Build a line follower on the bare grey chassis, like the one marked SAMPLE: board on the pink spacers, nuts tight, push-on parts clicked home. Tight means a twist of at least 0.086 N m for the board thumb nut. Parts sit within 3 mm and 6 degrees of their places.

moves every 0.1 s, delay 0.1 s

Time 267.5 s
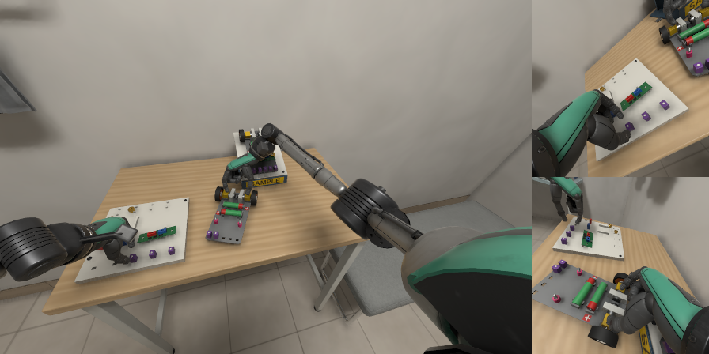C539 R480607373495594467401500513037t516511624i515582625m506543575r490540566l479539559e551568320 L421606315500600501524501403014t515473625i515433626m506457574r490460566l479461560e380555219 E476534

L500510501
hold
L500501502
Lt500496500i500503500
Lt500494500i500505500
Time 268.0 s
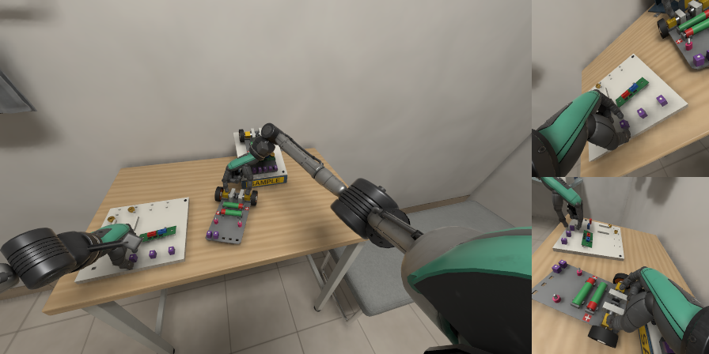C539 R480607373495594467401500513037t516512625i515582626m506543575r490540566l479539559e551568320 L421611315500600501524501403014t515473625i515433626m506457574r490460566l479461560e380557219 E476534

Lt500494500i500506500
Lt500494500i500506500
Rt496504499 Lt500495500i500506500
Lt500494500i501506500
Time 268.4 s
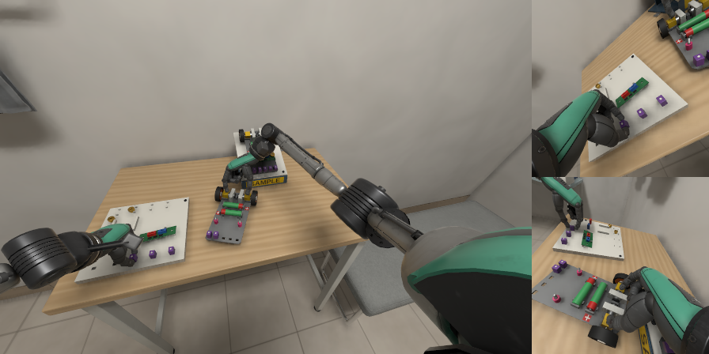C539 R480607373495594467401500513037t516512625i515582626m506543575r490540566l479539559e551568320 L421611315500600501524501403004t515467625i515439626m506457574r490460566l479461560e380557219 E476534

Ri500500499 Lt501494498i501506498
Lt502485494i503515494m500500498r500500498l500500498
Rt496504500 Lt503476489i504523489m500500497r500500497l501500497
Lt503474489i504525489m500500497
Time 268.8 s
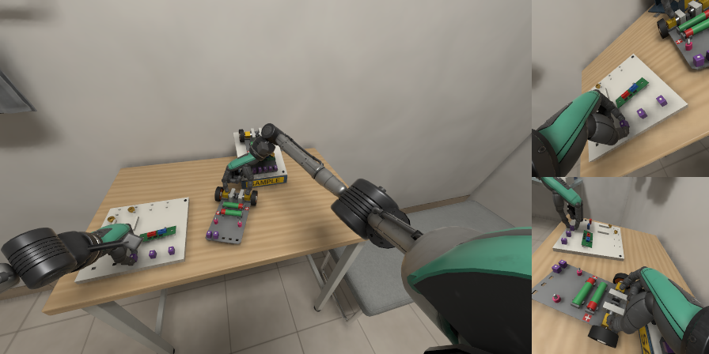C539 R480607373495594467401499513037t516511624i515582625m506543575r490540566l479539559e551568320 L421611315500600501524501403002t515465625i516441626m506456574r490460565l479461559e380557219 E476534

Ri500500501 Lm500500497r500500497l501499497
Lm500500497r500500497
Lt504475490m500500497l500500498
R500510499 Li502525488m500500497r500500497l500500498
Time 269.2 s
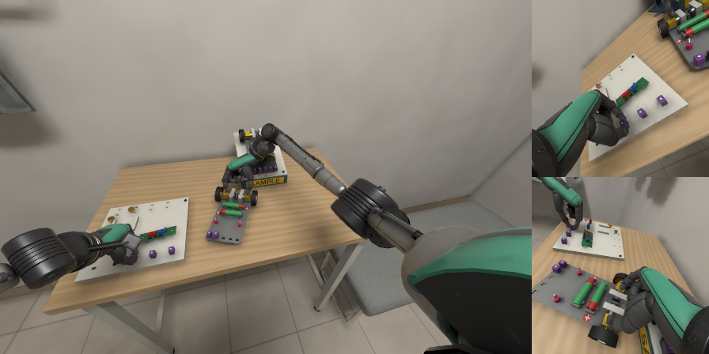C539 R480607373495594467401499513037t516511624i515582625m506543575r490540566l479539559e551568320 L421611315500600501524501403000t515464624i518442626m506456569r490460561l479460556e380557219 E476534

hold
L500498501m500500497r500499497l500499498
L500486501
Ri500501500 L503473503t505475490m500500497l500499498
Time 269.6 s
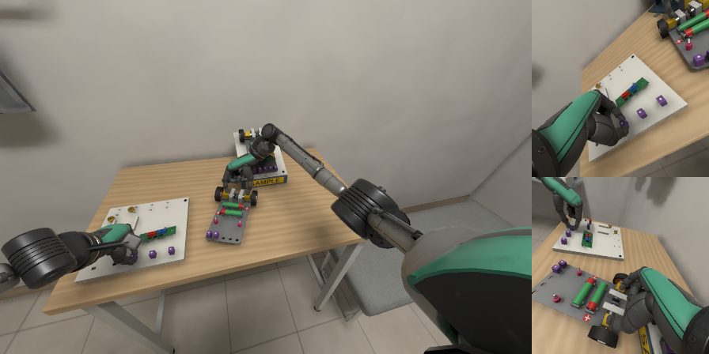C539 R479607373495594467401499513037t516511624i515582626m506543575r490540566l479539559e551568320 L421611315500600501524501403000t515464624i517442626m506456566r490460558l479460553e380557219 E476534

Rt496505501 L516467507500502500500e499491513
L530469511501505500500m500499498r499499499l500499499
L542481515500507500500
L549493517500508500500
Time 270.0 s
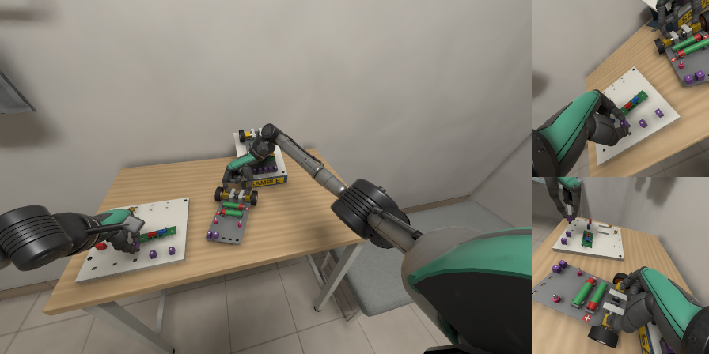C539 R479607374495594467401499513037t516511625i515583626m506543575r490540566l479539559e551568320 L427599317500600502521502402000t515464624i517442626m506456563r490459557l478459551e380554224 E476534

L552499519501508500500i504524489r500498499
L552500519501508500500e521509540
L552501518501509500500e523507539
Rt497504499 L551502518501509500500e525507537
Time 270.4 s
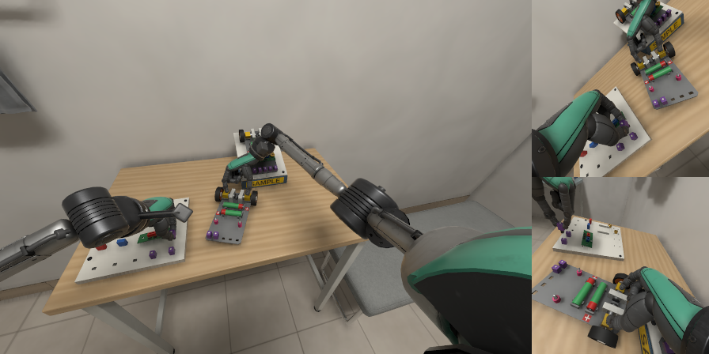C539 R479607373495594467401500513037t516511625i515583626m506543575r490540566l479539559e551567320 L446597323500600503511503401001t515464624i516442625m507455563r490458556l478458551e388559241 E476534

L550507517501509500500e527509533
L546513516501508500500e527509527
L532523511501505500500e520511515
Rt496504500i500499500 L516528506
